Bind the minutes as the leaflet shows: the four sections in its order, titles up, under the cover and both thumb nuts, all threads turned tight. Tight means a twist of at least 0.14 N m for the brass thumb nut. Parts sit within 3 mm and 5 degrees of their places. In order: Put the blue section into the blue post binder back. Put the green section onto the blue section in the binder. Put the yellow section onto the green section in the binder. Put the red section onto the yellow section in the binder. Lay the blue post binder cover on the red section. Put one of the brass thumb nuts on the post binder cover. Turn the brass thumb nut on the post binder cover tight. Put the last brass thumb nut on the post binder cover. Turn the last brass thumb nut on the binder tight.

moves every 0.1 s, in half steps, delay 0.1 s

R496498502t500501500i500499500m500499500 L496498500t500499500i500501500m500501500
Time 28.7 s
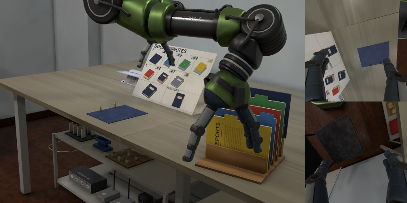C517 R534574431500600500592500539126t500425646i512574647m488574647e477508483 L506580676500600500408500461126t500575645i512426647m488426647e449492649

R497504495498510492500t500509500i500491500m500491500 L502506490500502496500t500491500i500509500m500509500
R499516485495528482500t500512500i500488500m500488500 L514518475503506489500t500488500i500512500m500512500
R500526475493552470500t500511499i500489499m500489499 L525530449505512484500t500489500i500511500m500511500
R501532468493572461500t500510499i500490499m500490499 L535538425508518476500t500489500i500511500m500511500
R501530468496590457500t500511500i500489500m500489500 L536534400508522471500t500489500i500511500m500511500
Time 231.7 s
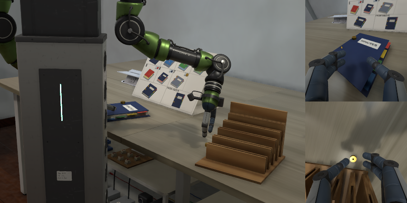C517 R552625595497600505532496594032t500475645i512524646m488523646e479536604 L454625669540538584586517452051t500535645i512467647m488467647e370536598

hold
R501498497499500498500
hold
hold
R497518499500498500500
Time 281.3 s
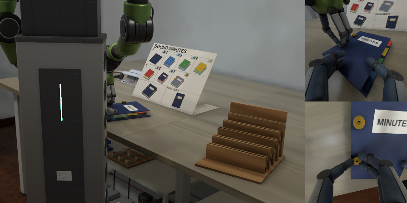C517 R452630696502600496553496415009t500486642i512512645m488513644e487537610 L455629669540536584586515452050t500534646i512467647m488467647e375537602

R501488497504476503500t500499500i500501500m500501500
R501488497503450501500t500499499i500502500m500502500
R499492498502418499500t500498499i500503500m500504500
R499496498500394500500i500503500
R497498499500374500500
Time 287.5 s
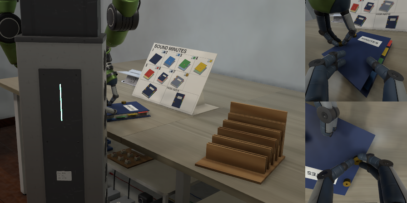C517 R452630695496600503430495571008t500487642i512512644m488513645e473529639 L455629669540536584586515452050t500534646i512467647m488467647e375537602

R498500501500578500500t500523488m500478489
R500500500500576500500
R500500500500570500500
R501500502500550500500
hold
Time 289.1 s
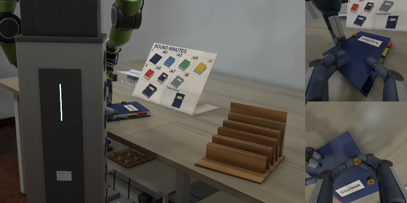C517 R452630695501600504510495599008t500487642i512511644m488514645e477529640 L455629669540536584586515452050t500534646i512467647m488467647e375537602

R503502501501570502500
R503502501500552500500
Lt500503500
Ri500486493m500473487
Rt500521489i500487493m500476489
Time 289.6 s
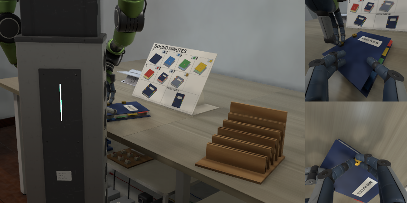C517 R451629696502600504544496590003t500491640i512506643m488515646e479530637 L455629669540536584586515452050t500535645i512467647m488467647e375537602

hold
hold
R507502496500502500500t500518491i500489494m500478490
R507496496t500506498i500500499m500489496
R507492496t500491504i500512503m500502500 Lt500502501
R505490497500504500500t500485505i500516504m500507501
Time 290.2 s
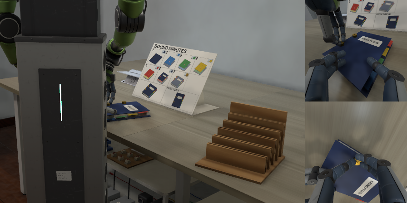C517 R451628696501600504545496589005t500490641i512508643m488515646e480531636 L455629669540536584586515452051t500535645i512467647m488467647e375537602

R505490497500516500500t500483505i500517504m500508501
R501492497500532500500t500488503i500509502
R500496500500546500500t500497500i500503500m500503500
R500500500500552500500m500501500
R501502502500556500500t500502500
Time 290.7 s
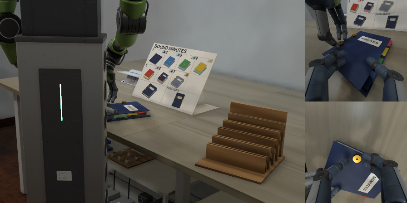C517 R452627696502600503565496576030t500475645i512523646m488523647e481532633 L455629669540537584586515452050t500534646i512467647m488467647e375537602

R500504500500558500500t500501500
R499504498500558500500
R499502498500554500500
R499502498500540500500
hold
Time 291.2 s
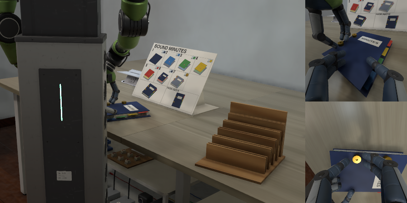C517 R452628696504600502586496550030t500476645i512523646m488523647e483534628 L455629669540537584586515452050t500534646i512467647m488467647e375537602

hold
hold
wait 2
R502504499 Lt500503500
R502510499
R502512499
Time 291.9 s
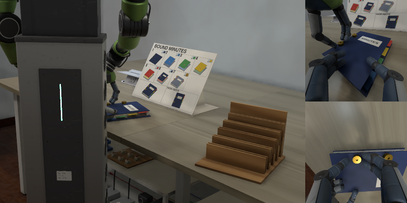C517 R452628696504600502588496547030t500476645i512523646m488523647e483534628 L455629669540536584586515452050t500534645i512467647m488467647e375537602

hold
R501508497
hold
hold
Rt500499501
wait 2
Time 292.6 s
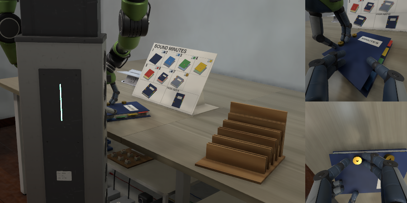C517 R451629696503600502588497547028t500477645i512522646m488523647e483534628 L455629669540536584586515452050t500534645i512467647m488467647e375537602

R502506499t500506501i500492500m500491500
R502504499501500497500t500510501i500489500m500488500
Rt500503499i500498499m500497499
Rt500513495i500491497m500491496 Lt500502501
Rt500522489i500484493m500483492
Rt500528484i500477490m500477489
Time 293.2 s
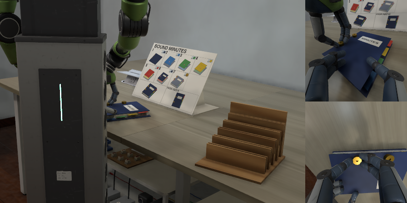C517 R452629696503600502588496547011t500486643i512514645m488514645e483534628 L455629669540536584586515452050t500534646i512467647m488467647e375537602

Rt500526485i500480490
R502502499502504499500t500526485i500479490m500477489
R502502499502516499500t500525486
R502502499500530500500
R503502501500540500500
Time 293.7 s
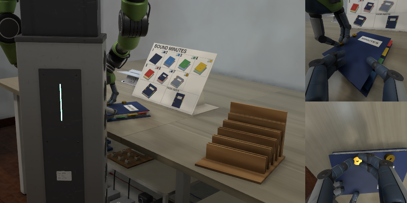C517 R451630696504600502591495542010t500487642i512513645m488514645e483534627 L455629669540536584586515452050t500534646i512467647m488467647e375537602

R503502501500546500500
R502502499500548500500
R504502498500546500500
R503506494500534500500
hold
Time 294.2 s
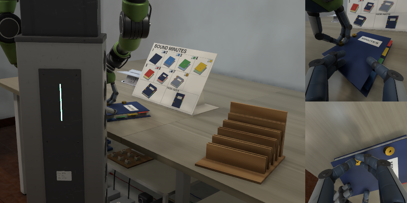C517 R451629697504600501599496514003t500492640i512506643m488516646e485535623 L455629669540536584586515452050t500534646i512467647m488467647e375537602

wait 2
Lt500502500
hold
Rt500516492i500490495m500480492
R503502494t500506498i500497499m500493498
R503496494t500499500i500501500m500501500
R503492492t500498500i500503500m500502500
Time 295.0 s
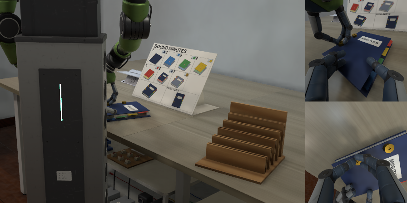C517 R451629697504600502599496510003t500491640i512505643m488517647e485535622 L455629669540536584586515452050t500534645i512467647m488467647e375537602

R503490492t500496500i500504500m500503499
R503490492498500501500t500495500i500506500m500504499
R501492493t500498500m500503500
Rt500497501i500508501
Rt500494504i500509503
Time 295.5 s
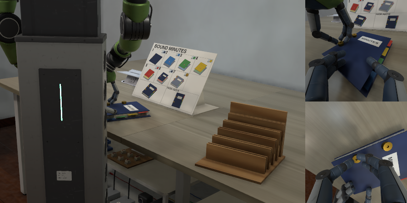C517 R452627696504600501599496510012t500487640i512511643m488521646e485535621 L455629669540537584586515452050t500534645i512467647m488467647e375537602

Rt500492504i500509503m500501500 Lt500503500
Rt500493503i500507502
Rt500495502i500504502
Ri500503501
R502498499t500494501i500506501m500505500 Lt500507501i500495500m500495500
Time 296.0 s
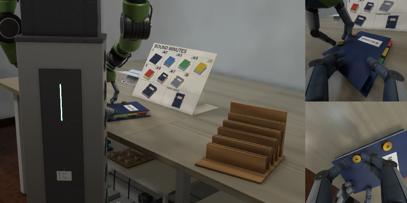C517 R452627696504600501599496510028t500477645i512522646m488523646e485535621 L455629669540537584586515452050t500534645i512467647m488467647e375537602

R502492499t500489500i500511500m500511500 L495504496t500509501
R502482499t500490500 L495500496t500510501
R499472498 L495490496t500510500
R501462497t500497500i500503500 L497478495t500510500
R503454496 L496464493
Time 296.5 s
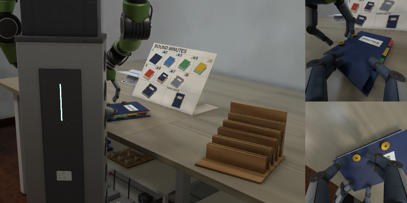C517 R452624696504600501599496510049t500467645i512532647m488533646e486536619 L454628669539538584586516452063t500543646i512463647m488463647e373537600

R509448495 L493450490t500499500
R521446496 L478448480t500495500
R534448496 L467450472
R542452494 L460456467t500496500
R542456494 L462460466t500498500
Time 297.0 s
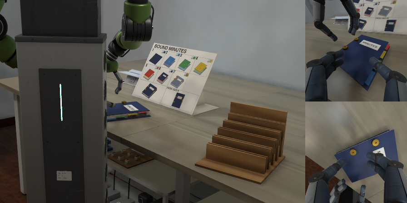C517 R456614695504600501599496510050t500466645i512533647m488533646e487536614 L450619665539538584586517452060t500540646i512463647m488463647e362535593

R537462494 L465466468
R531470495 L473472474
R521480496 L480480483
hold
L495496496
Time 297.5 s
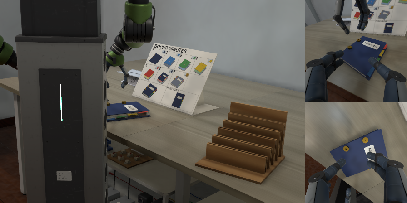C517 R461608695504600501599496510050t500466645i512533647m488533646e488537612 L445614661539538584586517452060t500539646i512463647m488463647e354532588

hold
R501498497
hold
hold
hold
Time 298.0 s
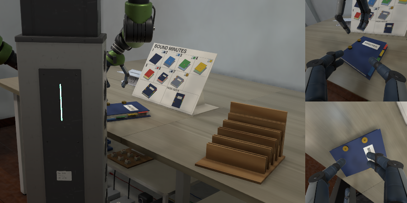C517 R462608695504600501599496510050t500466645i512533647m488533646e488537612 L445614661539538584586517452060t500539646i512463647m488463647e354532588

hold
hold
hold
hold
hold
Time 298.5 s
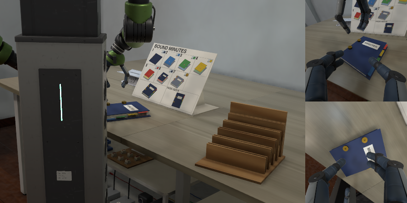C517 R462608695504600501599496510050t500466645i512533647m488533646e488537612 L445614661539538584586517452060t500539646i512463647m488463647e354532588

hold
hold
hold
hold
hold
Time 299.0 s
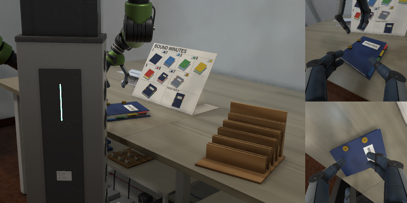C517 R462608695504600501599496510050t500466645i512533647m488533646e488537612 L445614661539538584586517452060t500539646i512463647m488463647e354532588

hold
hold
hold
hold
hold
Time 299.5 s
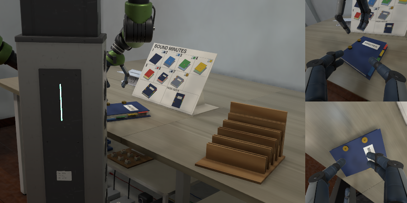C517 R462608695504600501599496510050t500466645i512533647m488533646e488537612 L445614661539538584586517452060t500539646i512463647m488463647e354532588

done
